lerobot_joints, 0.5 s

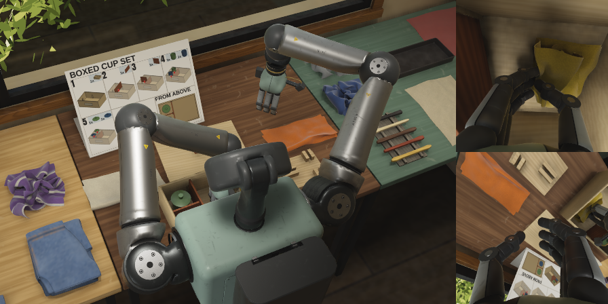R joints 142 43 -133 101 -80 34 3, 518 -321 244, 0 0 -100, -70 72 0, 22, tips 0 -21 145, 23 19 147, 0 19 146, -23 19 147. L joints 113 -10 -116 108 -55 12 -63, 361 -101 27, 0 -1 -100, 1 -100 1, 0, tips 0 13 144, 23 3 145, 0 -4 147, -23 -1 146. Torso joints 613. Base. Camera -525 382 1554, 55 -30 -78, -42 -91 5
{"right_j1.pos": 141.6, "right_j2.pos": 42.6, "right_j3.pos": -133.2, "right_j4.pos": 100.8, "right_j5.pos": -79.8, "right_j6.pos": 33.7, "right_j7.pos": 2.7, "right_grip.pos": 18, "right_thumb_x.pos": 0.0, "right_thumb_y.pos": -20.8, "right_thumb_z.pos": 144.9, "right_index_x.pos": 23.0, "right_index_y.pos": 18.8, "right_index_z.pos": 146.8, "right_middle_x.pos": 0.0, "right_middle_y.pos": 19.1, "right_middle_z.pos": 146.4, "right_ring_x.pos": -23.0, "right_ring_y.pos": 19.1, "right_ring_z.pos": 146.8, "left_j1.pos": 112.8, "left_j2.pos": -10.1, "left_j3.pos": -115.7, "left_j4.pos": 107.8, "left_j5.pos": -54.8, "left_j6.pos": 12.3, "left_j7.pos": -62.6, "left_grip.pos": 0, "left_thumb_x.pos": 0.0, "left_thumb_y.pos": 12.7, "left_thumb_z.pos": 143.7, "left_index_x.pos": 23.0, "left_index_y.pos": 3.3, "left_index_z.pos": 144.8, "left_middle_x.pos": 0.0, "left_middle_y.pos": -4.2, "left_middle_z.pos": 146.6, "left_ring_x.pos": -23.0, "left_ring_y.pos": -1.1, "left_ring_z.pos": 146.0, "t1.pos": 612.7, "forward.pos": 0.0, "left.pos": 0.0, "turn_left.pos": 0.0}

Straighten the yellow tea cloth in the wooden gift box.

{"right_j1.pos": 141.6, "right_j2.pos": 42.7, "right_j3.pos": -133.2, "right_j4.pos": 100.8, "right_j5.pos": -79.8, "right_j6.pos": 33.7, "right_j7.pos": 2.7, "right_grip.pos": 18, "right_thumb_x.pos": 0.0, "right_thumb_y.pos": -20.9, "right_thumb_z.pos": 144.9, "right_index_x.pos": 23.0, "right_index_y.pos": 19.0, "right_index_z.pos": 146.9, "right_middle_x.pos": 0.0, "right_middle_y.pos": 19.4, "right_middle_z.pos": 146.2, "right_ring_x.pos": -23.0, "right_ring_y.pos": 18.5, "right_ring_z.pos": 147.3, "left_j1.pos": 115.2, "left_j2.pos": -9.8, "left_j3.pos": -113.1, "left_j4.pos": 107.8, "left_j5.pos": -56.3, "left_j6.pos": 15.2, "left_j7.pos": -62.1, "left_grip.pos": 0, "left_thumb_x.pos": 0.0, "left_thumb_y.pos": 8.5, "left_thumb_z.pos": 142.7, "left_index_x.pos": 23.0, "left_index_y.pos": 3.9, "left_index_z.pos": 144.5, "left_middle_x.pos": 0.0, "left_middle_y.pos": 0.4, "left_middle_z.pos": 145.0, "left_ring_x.pos": -23.0, "left_ring_y.pos": 1.9, "left_ring_z.pos": 144.7, "t1.pos": 612.7, "forward.pos": 0.0, "left.pos": 0.0, "turn_left.pos": 0.0}
